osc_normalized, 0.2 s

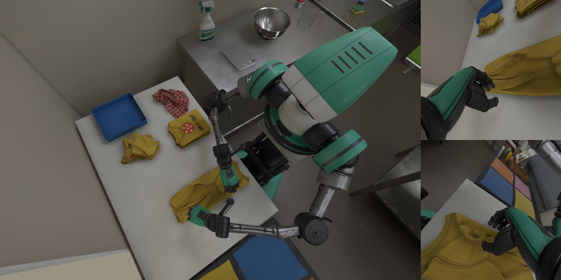R 363 31 912, -1 0 -100, 12 99 0, 44, tips 15 17 124, 21 76 125, 4 76 126, -12 77 121, -28 79 109. L 569 79 898, 2 1 -100, -42 91 0, 24, tips 15 -28 125, 21 -67 125, 4 -66 125, -12 -67 122, -27 -68 109. Base. Camera 629 162 1916, -28 -34 -90, -83 55 5

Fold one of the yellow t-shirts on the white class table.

[0.000, 0.000, 0.000, 0.000, 0.000, 0.000, 0.09, 0.000, 0.000, 0.000, 0.000, 0.000, 0.000, 0.000, 0.000, 0.000, 0.000, 0.000, 0.000, 0.000, 0.000, 0.000, -0.144, -0.002, -0.008, -0.002, 0.011, -0.145, 0.61, 0.003, -0.010, -0.006, 0.000, 0.000, 0.000, 0.000, -0.014, -0.002, 0.000, 0.008, 0.000, 0.000, 0.007, 0.000, 0.000, 0.000, 0.000]
